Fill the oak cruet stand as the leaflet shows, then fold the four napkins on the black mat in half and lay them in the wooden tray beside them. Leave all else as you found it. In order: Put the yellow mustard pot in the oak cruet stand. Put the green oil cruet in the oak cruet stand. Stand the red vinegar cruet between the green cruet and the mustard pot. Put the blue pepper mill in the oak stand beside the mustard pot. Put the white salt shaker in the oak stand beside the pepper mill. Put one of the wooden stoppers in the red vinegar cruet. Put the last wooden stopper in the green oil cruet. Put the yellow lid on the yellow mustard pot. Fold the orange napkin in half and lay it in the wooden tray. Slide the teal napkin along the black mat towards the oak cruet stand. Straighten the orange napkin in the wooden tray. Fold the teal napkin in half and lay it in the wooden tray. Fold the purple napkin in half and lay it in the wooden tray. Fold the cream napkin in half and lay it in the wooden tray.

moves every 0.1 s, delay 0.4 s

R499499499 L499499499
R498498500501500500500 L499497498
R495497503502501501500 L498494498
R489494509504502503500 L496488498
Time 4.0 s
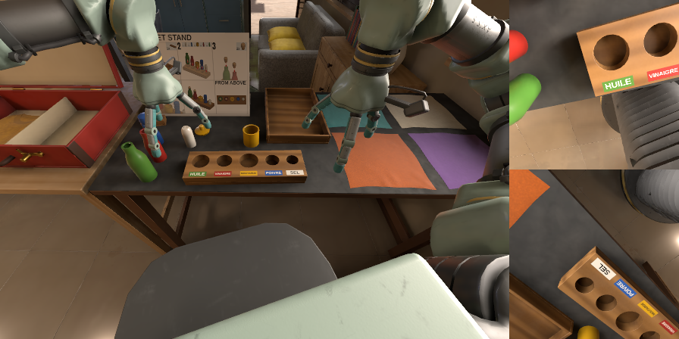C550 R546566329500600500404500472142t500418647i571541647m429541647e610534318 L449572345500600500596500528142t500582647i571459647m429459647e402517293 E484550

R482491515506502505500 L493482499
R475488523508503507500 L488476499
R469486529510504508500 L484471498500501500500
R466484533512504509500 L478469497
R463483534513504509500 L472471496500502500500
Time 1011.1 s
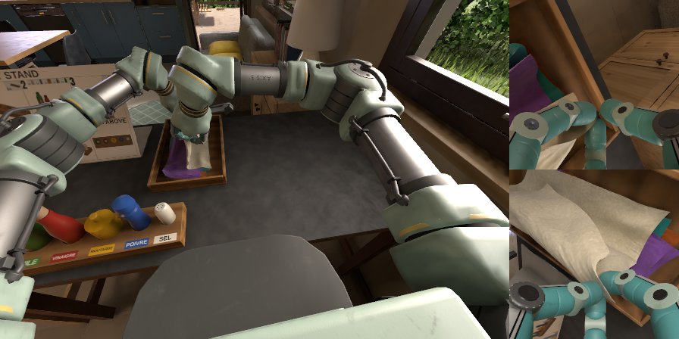C548 R453581358463583541491540409000t500499639i510508648m493505646e545539336 L435590410505580560475443579005t500515647i508497646m492497646e408550309 E490548

R513498500499503501500 L510491499500500501500
R513498500499503501500 L510491499
R513499501499503500500 L510491499
R513498501499503500500 L510491500
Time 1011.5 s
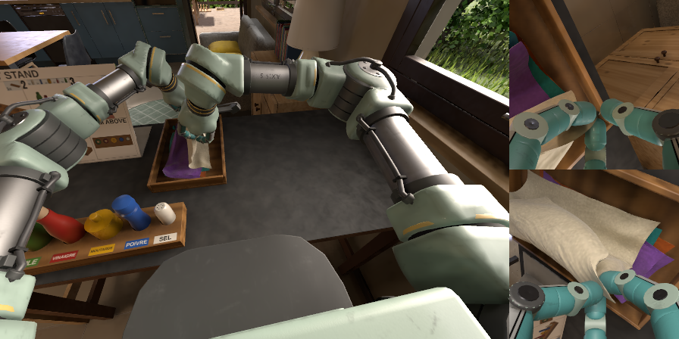C548 R458580358464584541488540409000t500499639i510508648m493505646e549539336 L438587411505580559475443579005t500515647i508497646m492497646e410549310 E490548

R513498500499503500500 L510491500499500501500
R513498500499504500500 L510491499
R513499500499504500500 L510490499
R513499500499504500500 L510491499
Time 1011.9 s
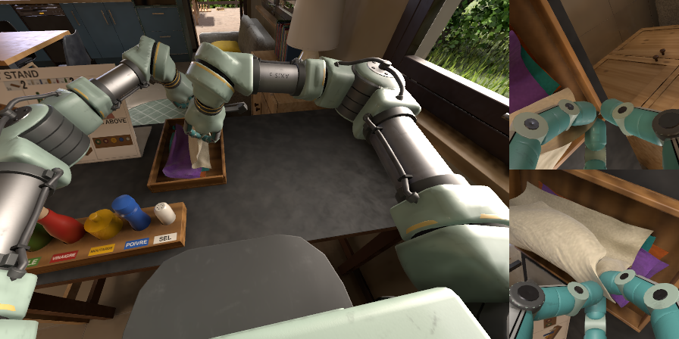C548 R462580359465584541484538409000t500499639i510508648m493505646e552539336 L441585411504580559476443579005t500515647i508497646m492497646e412547311 E490548

R513499500499503500500 L510491499
R513498500499503501500 L510491499
R513498500499503501500 L510491499500500501500
R513498500499503501500 L510491499499500501500
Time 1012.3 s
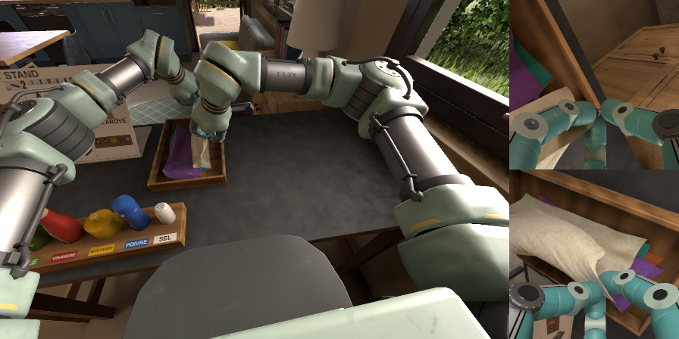C548 R466580359467584542481537409000t500499639i510508648m493505646e555539336 L444582411504581559476444579005t500515647i508497646m492497646e415545312 E490548

R513499501499504500500 L510491499
R513499501499504500500 L509491499
R512499500499503500500 L510491499
R511498500499503500500 L509491499500500501500
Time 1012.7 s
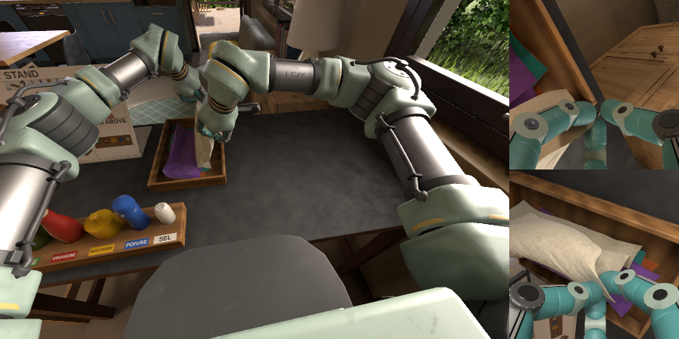C548 R470580359467585542477536410000t500499639i510508648m493505646e559539336 L447580412503581558477444579005t500515647i508497646m492497646e418543312 E490548

R510498500499503500500 L508492498
R509498500 L507493498
R507499499500502500500 L505495498
L504496499
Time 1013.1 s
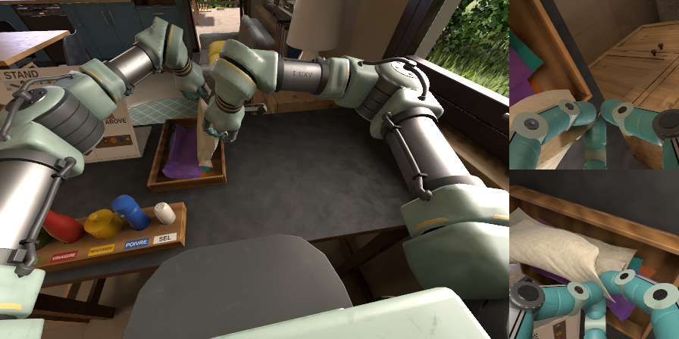C548 R474580360469585542474535410000t500499639i510508648m493505646e562539335 L450578412503582558477444580005t500515647i508497646m492497646e421541313 E490548

R503499499500501500500
hold
L500498498
hold
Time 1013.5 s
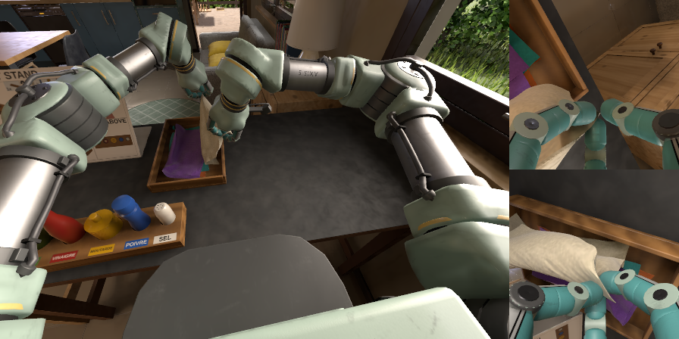C548 R476580360470585543472534411000t500499639i510508648m493505646e564539335 L452576412502582558477444580005t500515647i508497646m492497646e423540314 E490548

hold
hold
hold
L499499498
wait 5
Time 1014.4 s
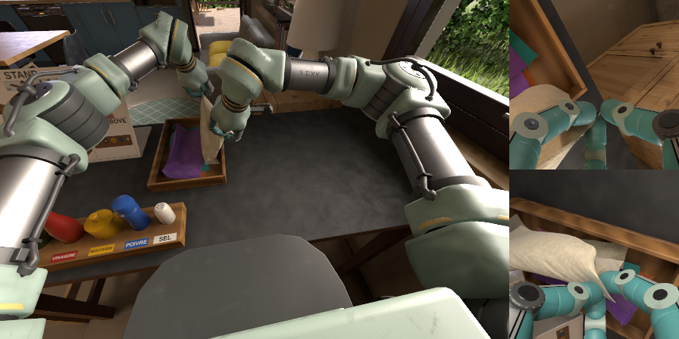C548 R477580360470585542471534411000t500499639i510508648m493505646e564539335 L452576412502582558477444580005t500515647i508497646m492497646e423540314 E490548

R499499498 L499499497
R498499498
R497499498 L497499497
R496500498 L496499497
R495501498500501501500 L495500497
R493502498 L494500497
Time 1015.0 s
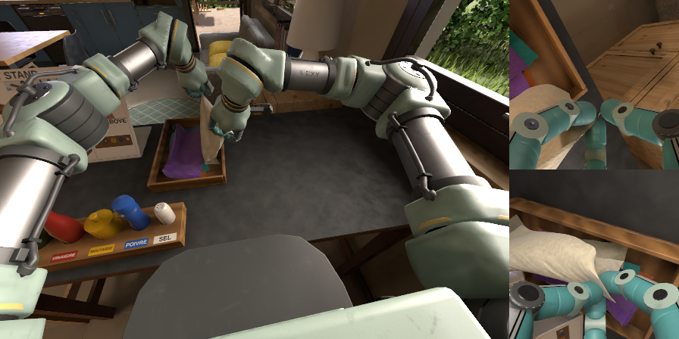C548 R477580360470585542471534411000t500499639i510508648m493505646e564539335 L452576412502582558477444580005t500515647i508497646m492497646e422540313 E490548

R492502497 L493500497500500499500
R492502497500501501500 L492500496
R492502497 L491500496
R492502497 L492500496
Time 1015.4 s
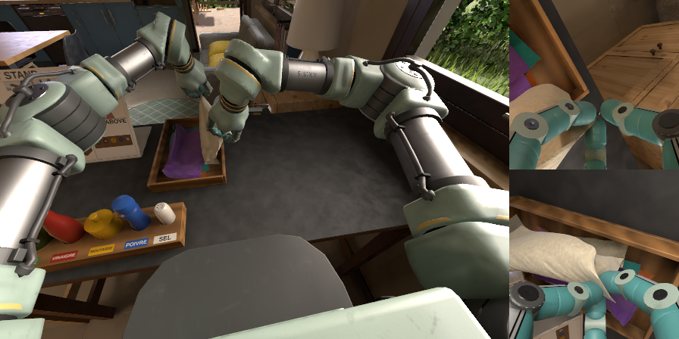C548 R475581360470585543471534411000t500499639i510508648m493505646e562539335 L450576412502582558477444580005t500515647i508497646m492497646e421540313 E490548

R492502497499501500500 L492500497
R492503497 L492501497
R493503498 L492502497500500499500
R493503498500501501500 L494503497
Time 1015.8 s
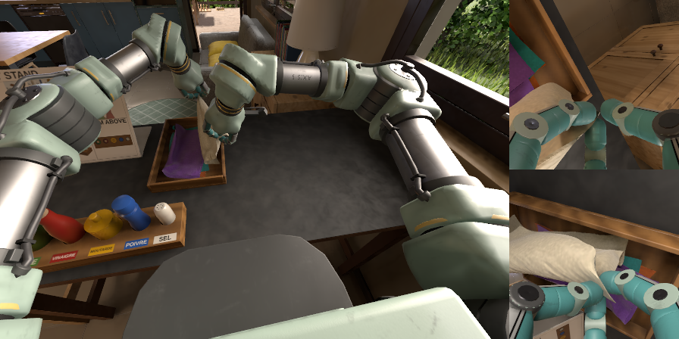C548 R473582359469585543469534411000t500499639i510508648m493505646e560540336 L448577411503582558477444580005t500515647i508497646m492497646e418541312 E490548

R494503498500501501500 L495504497
R495504498 L497505497
R496504498500501501500 L497506497501500500500
R496504498 L498507498
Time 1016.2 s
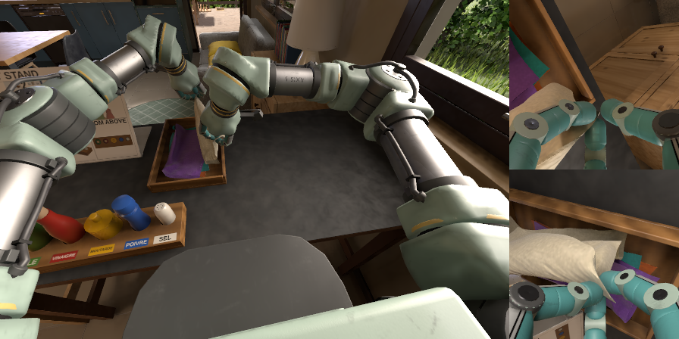C548 R470583359470586542469533411000t500499639i510508648m493505646e557541336 L445578411503582558476445580005t500515647i508497646m492497646e416541312 E490548

R496504498 L498507498501500499500
R496504498500501500500 L499507498501500499500
R496504498 L499507498
R496504498499501500500 L498507498
